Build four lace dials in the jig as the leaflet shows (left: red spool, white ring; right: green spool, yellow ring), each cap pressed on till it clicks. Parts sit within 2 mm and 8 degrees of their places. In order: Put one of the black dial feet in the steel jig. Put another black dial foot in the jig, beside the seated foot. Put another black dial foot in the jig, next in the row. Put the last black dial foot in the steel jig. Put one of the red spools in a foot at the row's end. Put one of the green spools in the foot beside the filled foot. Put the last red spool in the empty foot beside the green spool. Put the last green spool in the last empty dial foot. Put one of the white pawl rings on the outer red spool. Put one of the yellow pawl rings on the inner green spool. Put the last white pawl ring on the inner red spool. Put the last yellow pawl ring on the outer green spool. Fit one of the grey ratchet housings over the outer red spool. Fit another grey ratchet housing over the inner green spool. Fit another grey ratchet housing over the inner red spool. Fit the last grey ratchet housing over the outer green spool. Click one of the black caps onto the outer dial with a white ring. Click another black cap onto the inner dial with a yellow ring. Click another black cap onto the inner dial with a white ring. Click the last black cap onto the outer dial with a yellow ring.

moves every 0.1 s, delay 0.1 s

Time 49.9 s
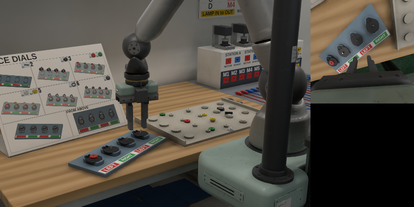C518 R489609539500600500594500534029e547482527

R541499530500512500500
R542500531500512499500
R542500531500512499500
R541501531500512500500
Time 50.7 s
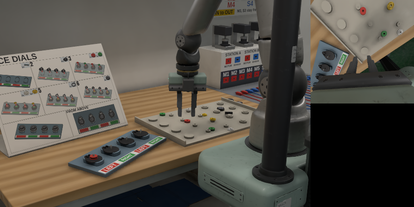C518 R526610566500600499600500498029e563478528

R538509528500511500500
R532511524500510499500
R523514518501507499500
R512516509501504500500
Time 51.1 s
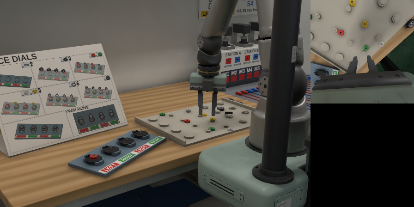C518 R543614578500600500598500481029e566479534

R504513502
R501508500
R500504500
hold
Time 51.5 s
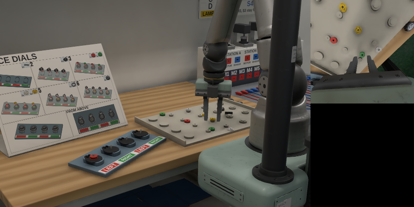C518 R546619580500600500598501478029e565481540

hold
R500500500
hold
R500504500
R500511500
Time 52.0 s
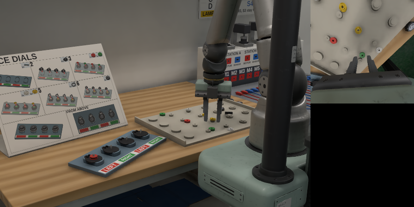C518 R546620580500600501598500478029e564481541

R500515500
R500515500
R500511500
R500507500
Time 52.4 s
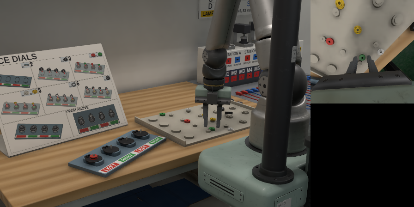C518 R546626580500600500598500478029e562485547

R500503500
hold
hold
R500500500500500500482
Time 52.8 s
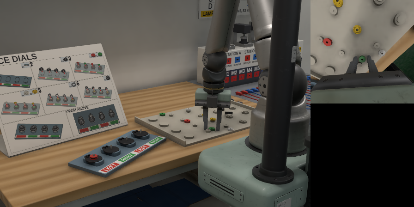C518 R546627580500600500598500478029e561485548

hold
hold
hold
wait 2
R499489500e508495491
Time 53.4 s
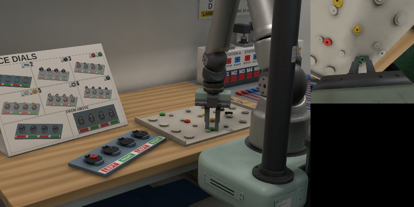C518 R546627580500600500598500478020e561485548

R497478498
R487474491500498500500
R475477484499495500500
R467482479499492499500
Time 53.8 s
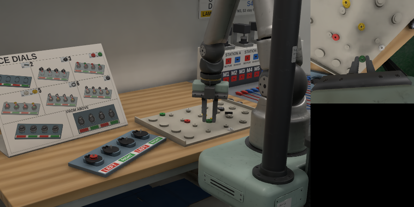C518 R542618578500600501598501480020e564481540

R462486476500490500500
R459489475500488500500
R460491474499487500500
R459494474499487501500
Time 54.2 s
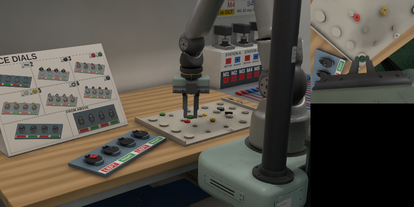C518 R523612566500600500600500499020e561479530

R459495474500487501500
R459496474500487500500
R459496474500486500500
R459497475500486500500
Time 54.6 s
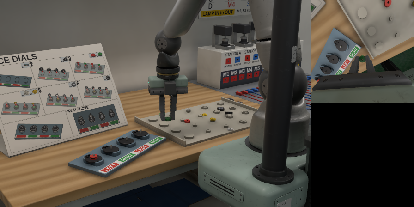C518 R505610555500600500598500520020e554480529

R459499474500487500500
R458500474499487501500
R459501474499487501500
R459503474500487500500
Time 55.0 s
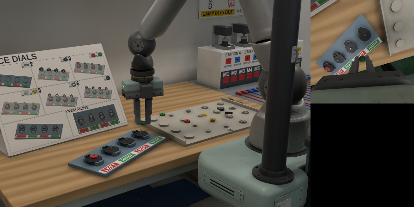C518 R486609543500600500592500539020e545483529

R460506475500487500500
R464509477500488501500
R470512481500490501500
R481515488500494500500
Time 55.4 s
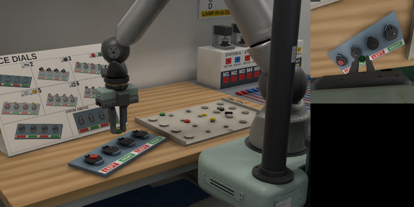C518 R472612534500600500584500554020e536487530

R492516496500497500500
R498511499
R500506500
hold
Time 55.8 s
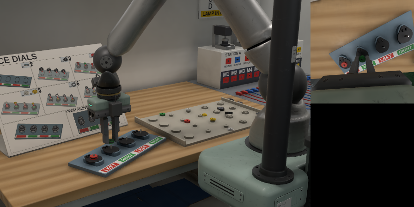C518 R468618532500600500582500557020e528492531

hold
hold
R500501500
R500502500
R500504500500500501500
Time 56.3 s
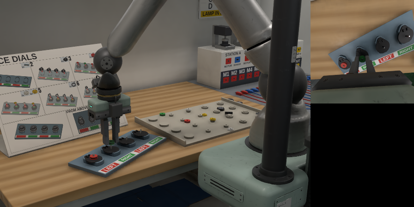C518 R468619532500600500582500557020e528492531

R500505500
R500505500e498503504
R500505500
R500506500
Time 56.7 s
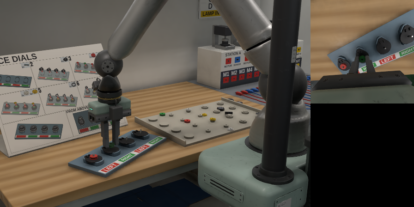C518 R468621532499600500582501557020e527493532

R500506500
R500504500
R500502500
hold
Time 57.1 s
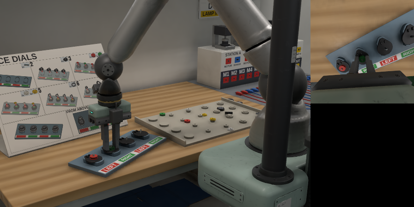C518 R468623532499600500582501557020e526494532

hold
R500501500500500500510
R500500500
hold
hold
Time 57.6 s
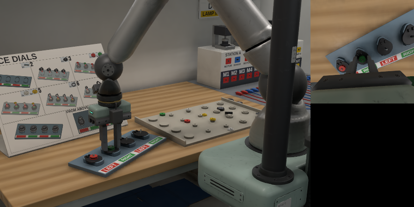C518 R468623532499600500582500557030e526494532

R501494500
R501483501
R507477508
R516478519
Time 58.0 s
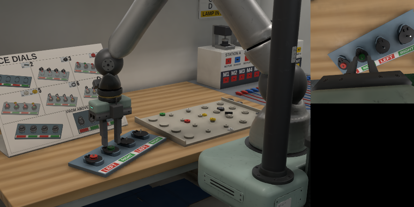C518 R469618533499600500582501557030e528492532

R525483529
R531487537
R535490541
R536493542
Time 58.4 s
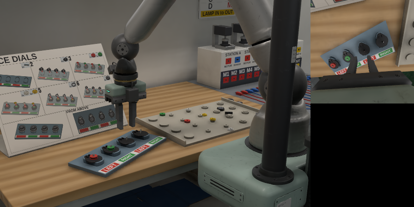C518 R483610549499600500582501557030e543485534

R536495541
R535497542
R536499542
R536499542
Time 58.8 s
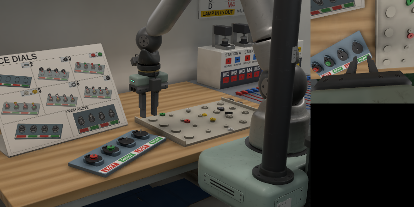C518 R497609565499600500582501557030e551483537

R536501542
R536503541
R535505541500500499500
R536506542
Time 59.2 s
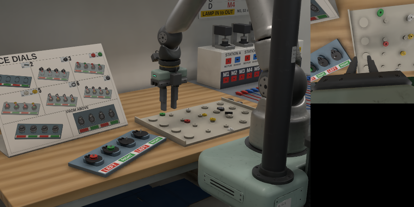C518 R515610585499600500582501557030e559484544

R532509538
R527513531e510508522
R519515522
R510516512
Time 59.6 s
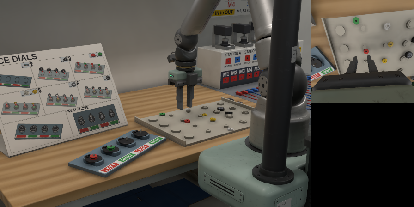C518 R527615599500600499582501557030e563487553

R503513504
R500509501
hold
hold
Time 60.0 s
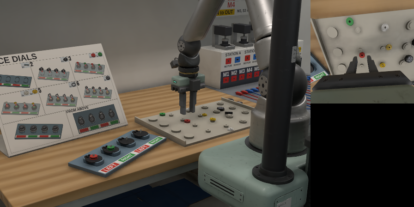C518 R528620600500600500582500557030e562489556

R500500500
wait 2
R500507499
R500514499
R500516500
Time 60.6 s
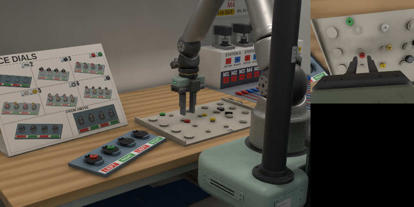C518 R528621600500600500582500557030e562490557

R500514500
R500509500
R500505500
R500502500
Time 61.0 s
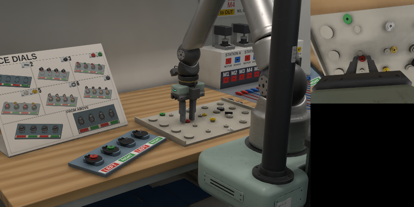C518 R528627600500600500582500557030e560493561

hold
hold
R500500500500500500481
hold
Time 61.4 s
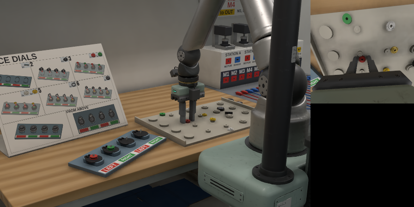C518 R528627600500600500582500557030e559493561

hold
hold
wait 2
R500488499
R498477497
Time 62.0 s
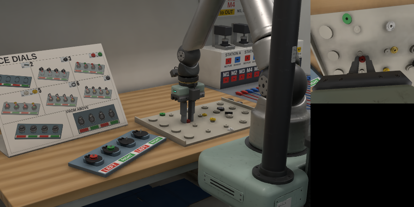C518 R528627600500600500582500557020e559493561

R490473488
R481476480
R473479471
R469484466
